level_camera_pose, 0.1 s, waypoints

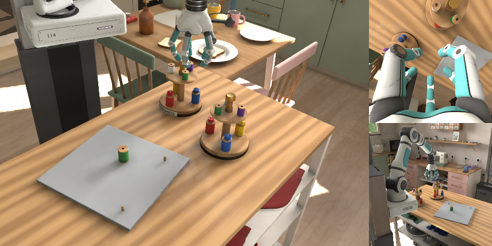R 47 484 992, 0 100 0, -86 0 -51, 64, tips 0 -40 147, 38 -13 147, 24 32 147, -24 33 147, -39 -12 147. Base. Camera 754, 3 59 81, 100 -5 0
R512621498500600500414500449064t500500500i500500500m500500500r500500500l500500500 B500500500

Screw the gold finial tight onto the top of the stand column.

R511621498500600500414500449065t500499500r501499500
